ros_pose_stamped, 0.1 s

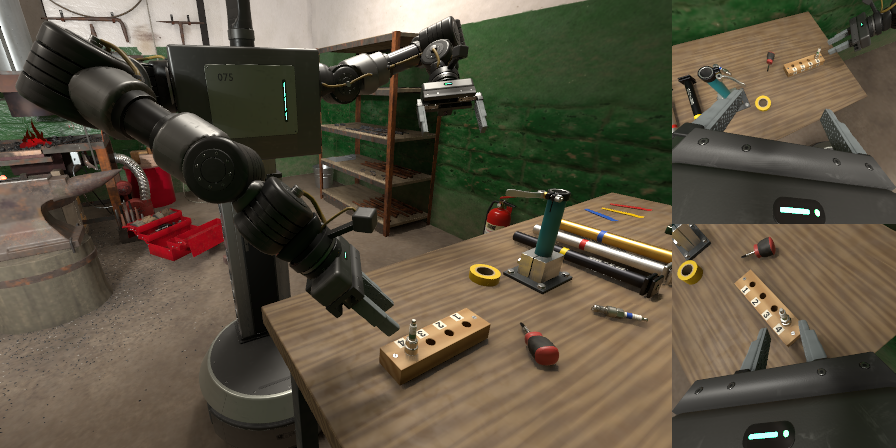R 692 38 99, 29 63 -72, 90 -43 -1, 40. L 447 356 307, 68 -32 -66, -49 -87 -9, 110. Camera 1005 -179 396, -84 38 -39, 42 91 -1
right_pose: {position: {x: 0.6923, y: 0.0379, z: 0.0992}, orientation: {x: -0.784, y: -0.495, z: -0.316, w: 0.203}}
right_gripper: {position: 0.0405}
left_pose: {position: {x: 0.4467, y: 0.3562, z: 0.3069}, orientation: {x: 0.877, y: -0.248, z: 0.406, w: 0.066}}
left_gripper: {position: 0.1100}

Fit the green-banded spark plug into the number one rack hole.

right_pose: {position: {x: 0.6924, y: 0.0381, z: 0.0980}, orientation: {x: -0.784, y: -0.494, z: -0.317, w: 0.203}}
left_pose: {position: {x: 0.4465, y: 0.3560, z: 0.3073}, orientation: {x: 0.877, y: -0.249, z: 0.406, w: 0.066}}
